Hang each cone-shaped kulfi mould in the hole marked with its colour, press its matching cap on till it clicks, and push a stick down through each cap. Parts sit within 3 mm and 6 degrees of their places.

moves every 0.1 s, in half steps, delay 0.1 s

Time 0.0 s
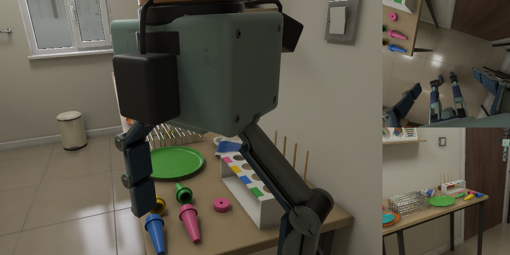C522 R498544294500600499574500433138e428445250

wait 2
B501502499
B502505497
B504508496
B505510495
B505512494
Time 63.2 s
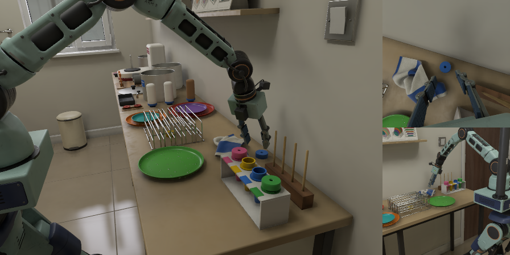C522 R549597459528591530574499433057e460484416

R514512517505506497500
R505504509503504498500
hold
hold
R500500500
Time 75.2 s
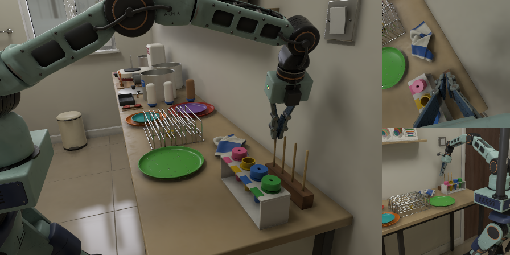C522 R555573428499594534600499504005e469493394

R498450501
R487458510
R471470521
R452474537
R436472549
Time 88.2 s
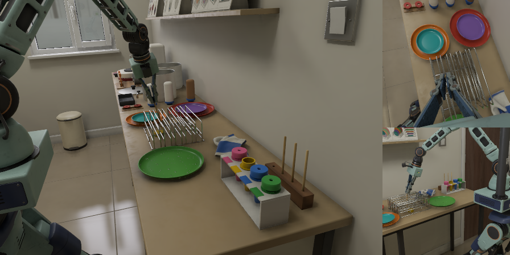C522 R456575527512593535594478527005e419460436

R502522503
R505516501
hold
R499500498
hold
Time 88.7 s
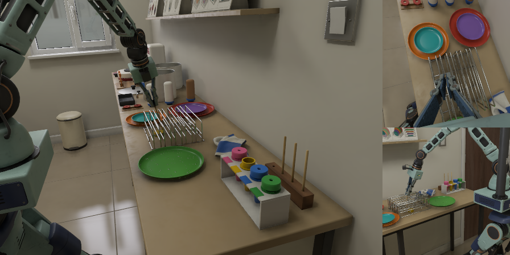C522 R456578527512593536594477527005e420461437

hold
R507502500499500505500
R513504499495500512500
R521504497492500523500
R526500497492500530500
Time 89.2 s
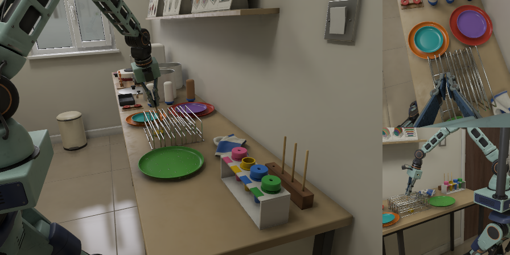C522 R459579526504595532595487527005e426465437

R530500496491500533500
R529500495491500533500
R527504494492500530500
R527504494494500529500
R520500495494500522500
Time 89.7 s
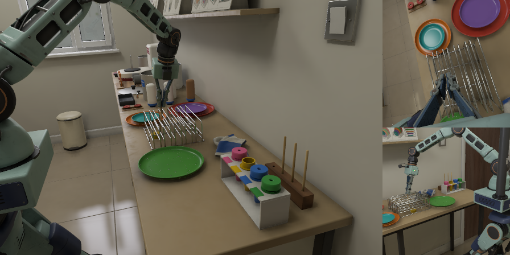C522 R466579525475594525595518527005e442478438

R516494495496500514500
R506480499499500503500
R500468500502500492500
R487458498505500481500
R478454494507500473500
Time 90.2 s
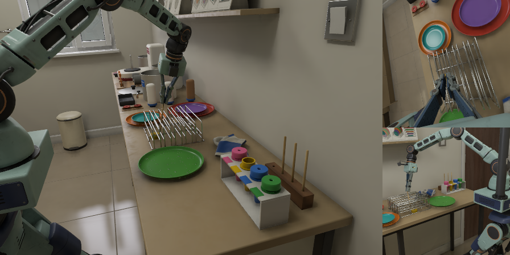C522 R467573524476594525595517527005e441476437

R477460492508500474500
R481464490505500481500
R491454492501500490500
R497438490
R498442489
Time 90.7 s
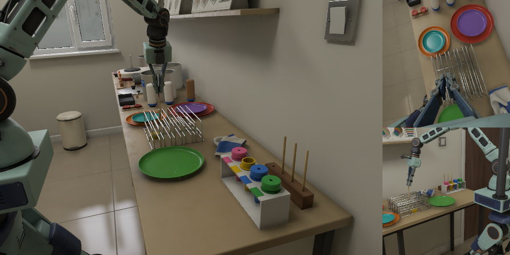C522 R463559522491595529596501527005e430462429

R493458488
R474482483
R458500476
R459506477
R472504484
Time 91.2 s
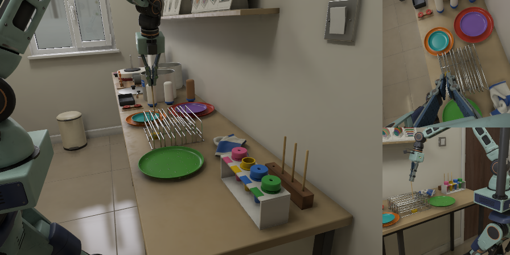C522 R456554517491595529596501527005e424456424

R486502492
R496502498500500500500
hold
R500500500
hold
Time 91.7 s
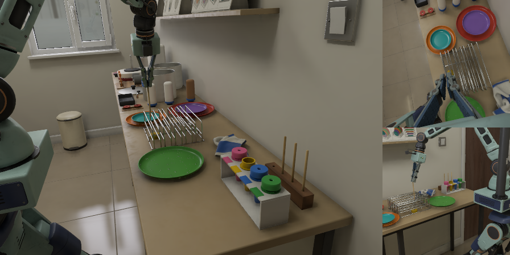C522 R454555516491595529596501527005e423455423

hold
R490520499503500494500
R478542499505500485500
R474562499506500478500
R477574497507500475500
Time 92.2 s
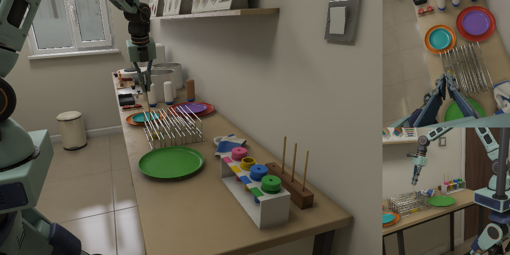C522 R451563516500595532596491527005e419454423

R485568497505500481500
R492554498504500486500
R500540500
R503528501501500497500
R503516501
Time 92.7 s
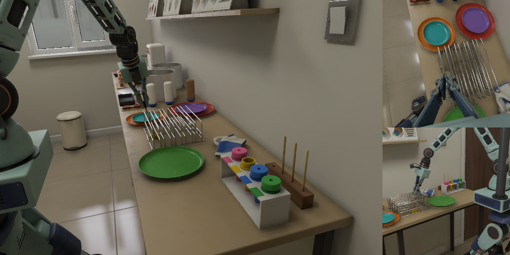C522 R449577515510593535594480527005e417455428

hold
hold
hold
R506502503499500505500
R513504506497500511500
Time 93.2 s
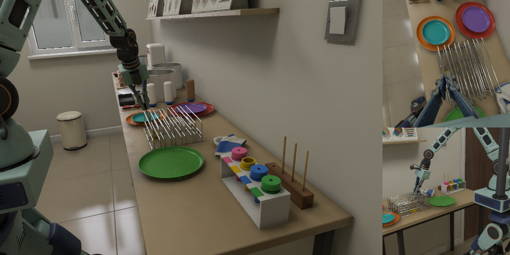C522 R449578516509593535594481527005e419456429

R518504508494500517500
R518502508494500522500
R518500508496500521500
R518500508496500521500
R516502507495500519500e532526511
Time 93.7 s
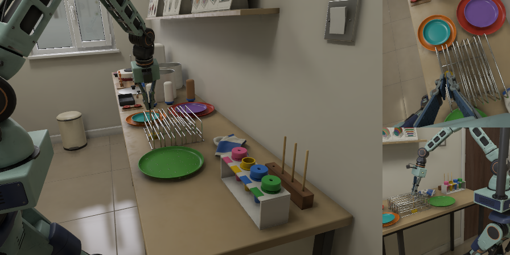C522 R454578518492595530596500527005e431463430

R513504506496500516500e526524513
R509502504497500511500
R508500502498500508500
R505500501499500510500
R505500501498500508500
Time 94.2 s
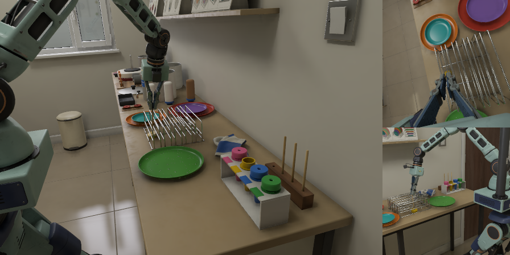C522 R457579519480594527595512528005e437469432

R506496503498500508500
R508494502497500511500
R511492503497502511500
R511492503499502510500
R511498503499502510500
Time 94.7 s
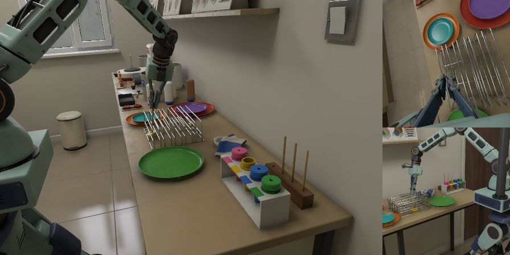C522 R458578519473593524594521527005e440472434

R511502503499502510500
hold
hold
R508502502499502503500
hold
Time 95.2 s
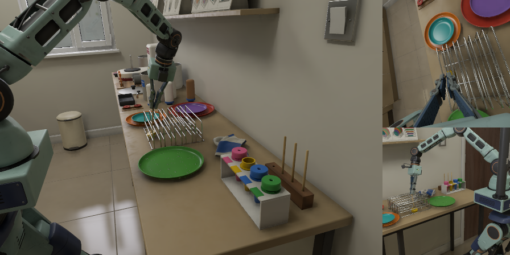C522 R458578519469592523593524527006e442474434

hold
R505502501502502496500
R500500500503502489500
R494500497504502486500
R490500494504500484500
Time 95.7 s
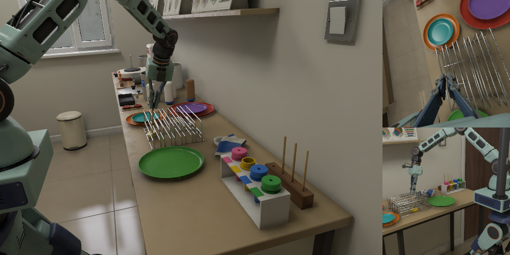C522 R457578519476594526595516527005e439470432

R485500495504500484500
R484500496504500484500
R484500496505500481500
R484500496505500481500
R485502495505500481500
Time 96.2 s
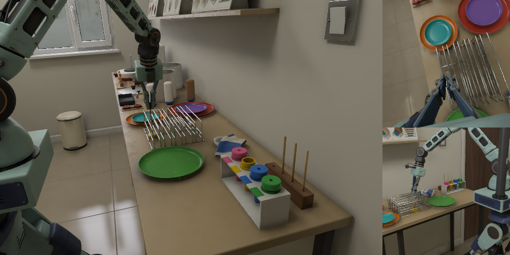C522 R453578518493595531596498527005e429462430

R488504495504500484500
hold
R504500502500500500500
R512502505496500509500
R516500504494500517500
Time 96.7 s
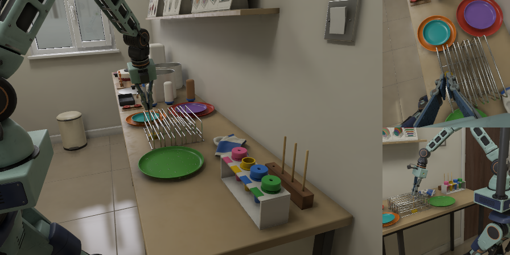C522 R453579518497595531596494527005e427461430

R519500505495500519500
R517500506497500518500
R512502505496500514500
R508500502497500511500
R505500501499500510500
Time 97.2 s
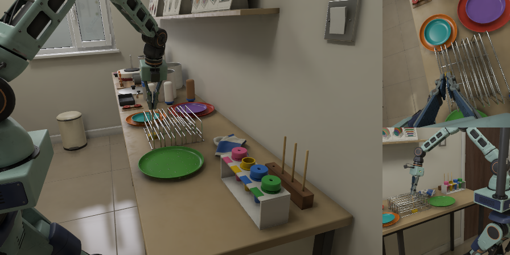C522 R456579519483595527596510527005e436467432

R505500501499500510500
R506498503497500511500
R508494502497500511500
R511492503497500511500
R511492503497502511500
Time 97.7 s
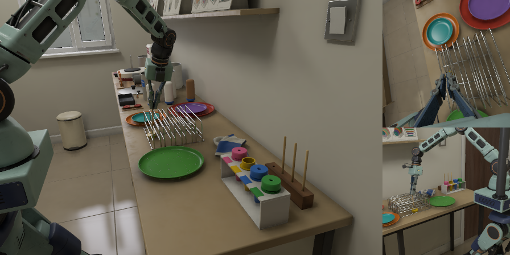C522 R458578519474593524594519528005e440472433

R511498503499502510500
R508504502498502508500
R503508501
R500504500500500500500
R500500500
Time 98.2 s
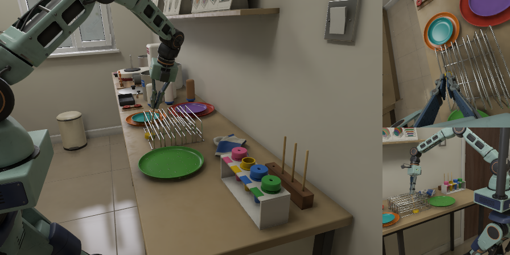C522 R459578519468592523593525527005e443475434

hold
hold
R496500500500500493500
R490498499504500486500
R486496496506500483500
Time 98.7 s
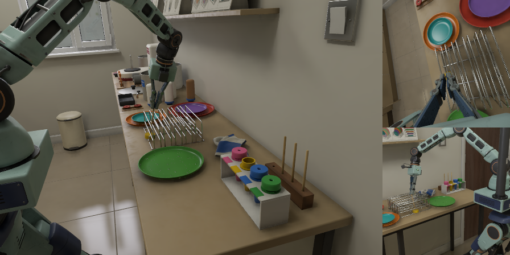C522 R458578519473593524594520527005e441472433

R485498495506500483500
R485500495503500482500
R485500495503500482500
R485500495505500481500
R485500495506500483500
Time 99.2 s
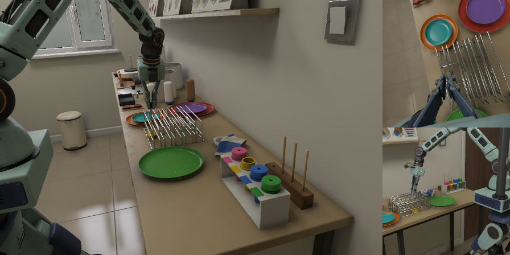C522 R454578518489595529596502527005e431463430

R486502496506500483500
R486504496504500484500
hold
R503500501500500500500
R514500504496500509500
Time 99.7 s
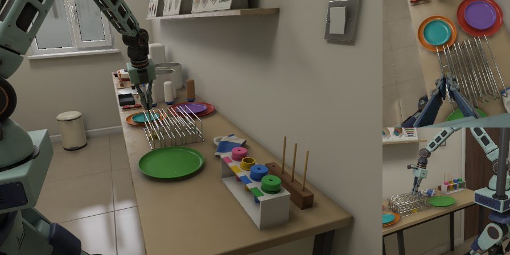C522 R452578517499595532596491527005e425460430

R517500506496500516500
R519502505495500519500
R516502504494500517500
R512500505496500514500
R506500503497500511500
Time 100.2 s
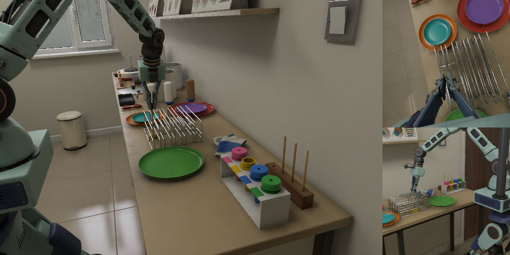C522 R456579519485595528596507527005e435466431

R505500501497500511500
R505500501499500510500
R507498500499500510500
R508494502497500511500
R511492503497500511500
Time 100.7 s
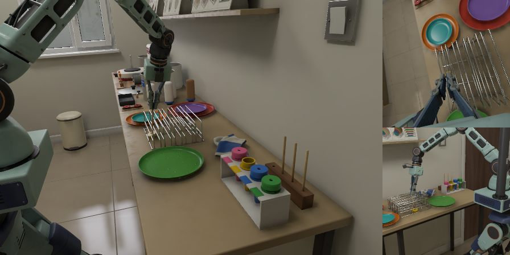C522 R457578519476594525595517528005e439471433

R512490505497502511500
R511496503499502510500
R507506500498500508500
R503508501499500505500
hold
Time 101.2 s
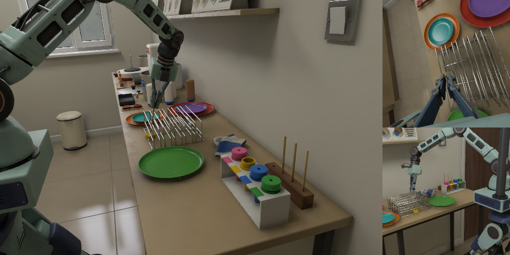C522 R459578519468592523593526527005e444476434

hold
R500500500501500497500
hold
hold
R496500500501500495500
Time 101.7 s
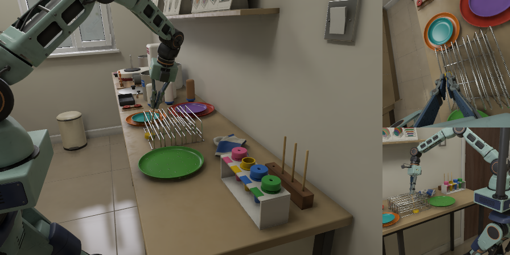C522 R459578519468592523593525527005e443475434

R492498498503500489500
R487496498504500484500
R486496496503500482500
R485498495503500482500
R485500495506500483500
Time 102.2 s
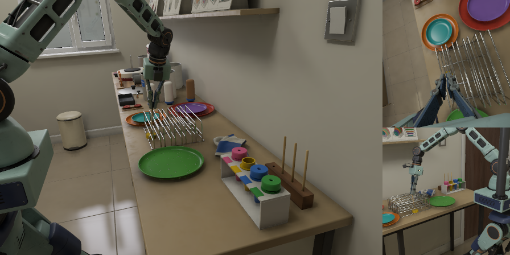C522 R456578519482595527596511527005e436467432

R485500495506500483500
R486500496504500484500
R486502496504500484500
R488502495504500484500
R489500497504500486500
